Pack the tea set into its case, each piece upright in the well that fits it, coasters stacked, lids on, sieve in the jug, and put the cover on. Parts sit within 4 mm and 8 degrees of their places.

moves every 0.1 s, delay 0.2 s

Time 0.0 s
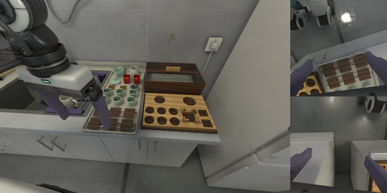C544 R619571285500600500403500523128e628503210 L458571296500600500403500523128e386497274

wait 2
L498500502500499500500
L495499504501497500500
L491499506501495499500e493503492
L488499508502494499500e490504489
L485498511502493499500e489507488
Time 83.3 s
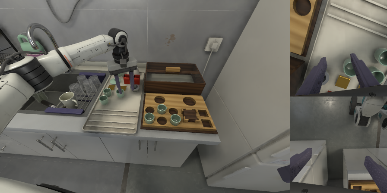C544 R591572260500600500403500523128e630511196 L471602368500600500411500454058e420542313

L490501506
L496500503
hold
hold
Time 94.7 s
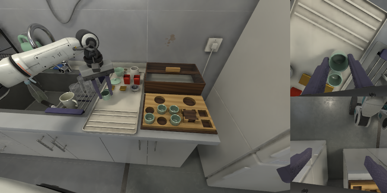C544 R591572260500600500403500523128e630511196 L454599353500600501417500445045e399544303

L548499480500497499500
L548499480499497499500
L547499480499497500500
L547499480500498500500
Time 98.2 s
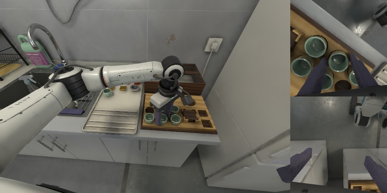C544 R591572260500600500403500523128e630511196 L521610325499600500425500434055e447549315

L483477511500501500500
L470486519500502500500
L461495525500503500500
L458500528500503500500
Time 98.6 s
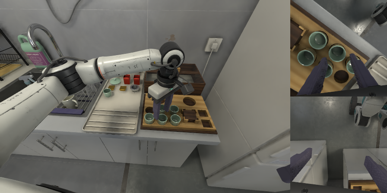C544 R591572260500600500403500523128e630511196 L515600329499600501424500435057e441545316

L457502528500502500500
L456503528500502500500
L456503528500503501500
L456503528500503501500
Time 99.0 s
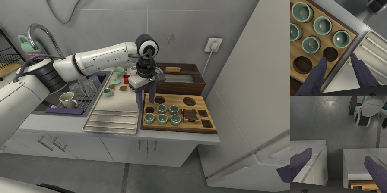C544 R591572260500600500403500523128e630511196 L497600340500600500421500438058e426545314

L457503528500503500500
L457503528500502500500
L456502528500502501500
L456502528500503501500
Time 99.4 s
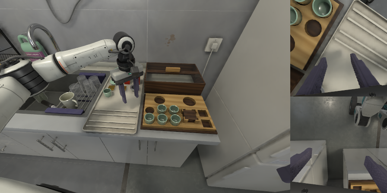C544 R591572260500600500403500523128e630511196 L478601353500600500419500442058e415544311

L457502528500503500500
L457502528501502500500
L461502526501502500500
L466502522500502501500
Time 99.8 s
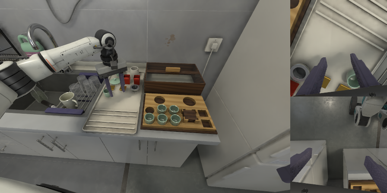C544 R591572260500600500403500523128e630511196 L459602365500600499416500445058e409544308

L475502516500502501500
L485501510
L493500505
hold
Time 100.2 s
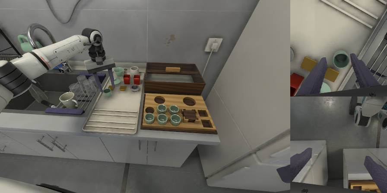C544 R591572260500600500403500523128e630511196 L445603373500600499415500448058e409543308

hold
hold
L500505500501500500500
L500510499
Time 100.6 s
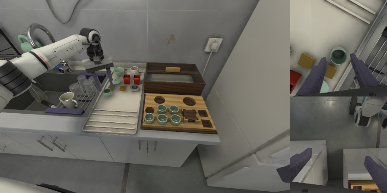C544 R591572260500600500403500523128e630511196 L444603374500600499415499447058e409543308

L500516499
L500519500
L500518500
L500512500500500499460
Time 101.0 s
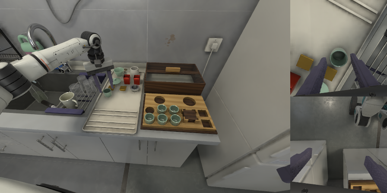C544 R591572260500600500403500523128e630511196 L444608374500600500415500448058e408546308

L500507500501500499460
L500503500501500500460
hold
hold
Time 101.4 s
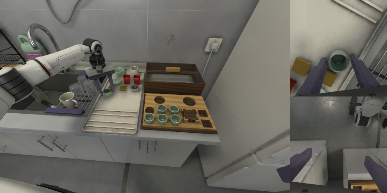C544 R591572260500600500403500523128e630511196 L444613374500600501415501448058e408547307

L500500500499500500460
L500500500500500500490
L500500500500500500490
L500500500500500500490
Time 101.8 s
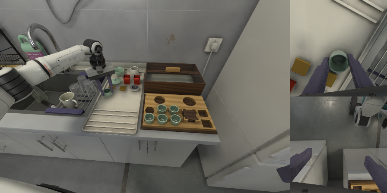C544 R591572260500600500403500523128e630511196 L444613374500600500415500448045e408547308

hold
hold
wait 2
L500493500
L500485500
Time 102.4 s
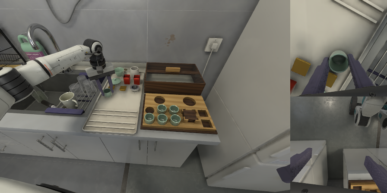C544 R591572260500600500403500523128e630511196 L445613374500600501415500448045e408547308

L503476499500499500500
L508472496
L521476488500499500500
L535484481500497500500
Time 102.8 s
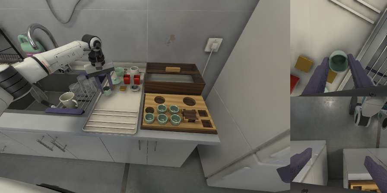C544 R591572260500600500403500523128e630511196 L445606373500600501415501447045e408543308

L544492477500497500500
L548497475499497500500
L549500474499496500500
L550499474500496499500
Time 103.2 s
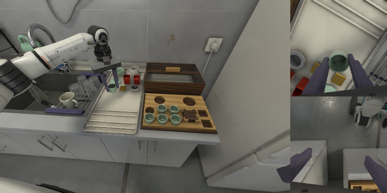C544 R591572260500600500403500523128e630511196 L461599365500600501417501444045e412543310

L549499474500497499500
L549499474500497500500
L549499474500496500500
L549500474500496499500
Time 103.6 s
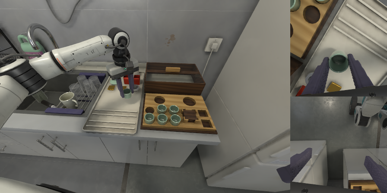C544 R591572260500600500403500523128e630511196 L483599354500600502421501439045e422544313

L544504477500497499500
L538510480500498500500
L523513488500498500500
L509513496
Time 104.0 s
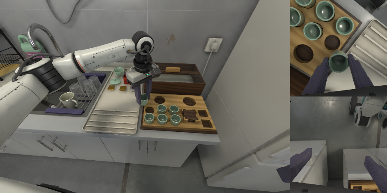C544 R591572260500600500403500523128e630511196 L503600343500600502424501435045e436545315

L501508500
L500503500
hold
L500500500
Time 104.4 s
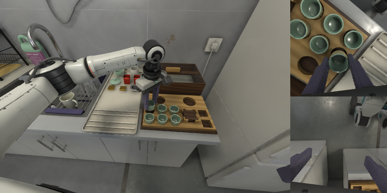C544 R591572260500600500403500523128e630511196 L507605341500600502425501434045e437547315

hold
L499505500
L499509500
L499511500
L500512500
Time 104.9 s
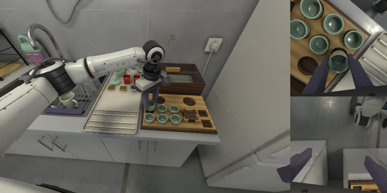C544 R591572260500600500403500523128e630511196 L507606341500600502425501434045e437548315

L500512500
L500510500
L500505500
hold
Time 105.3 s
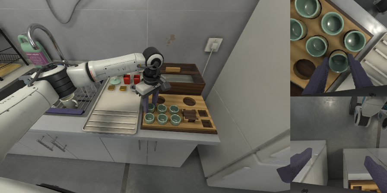C544 R591572260500600500403500523128e630511196 L507611341500600502425501434045e437550315

hold
L500500500500500500510
hold
hold
hold
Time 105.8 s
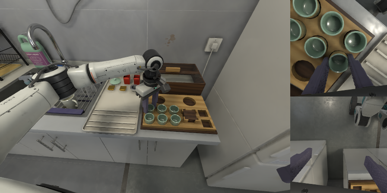C544 R591572260500600500403500523128e630511196 L507612341500600502425501434045e437550315

L500498500
L500493500
L500485500
L500475500
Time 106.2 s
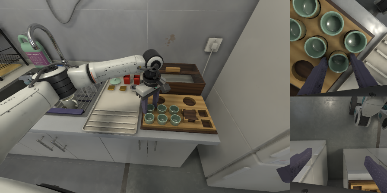C544 R591572260500600500403500523128e630511196 L507611341500600502425501434055e437550315

L500466500
L500459500
L500459500
Re500501500 L500463500e502473501
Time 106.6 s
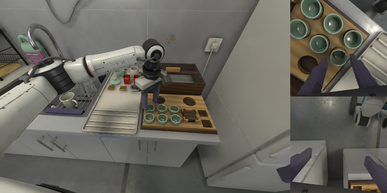C544 R591572260500600500403500523128e630511196 L507599341500600502425501434055e437543315

L500472500e502474500
L500481500e500483499
L500490500
hold
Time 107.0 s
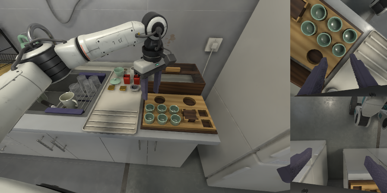C544 R591572260500600500403500523128e630511196 L507585341500600502425501434055e438533316

hold
hold
B501500497
B503500488
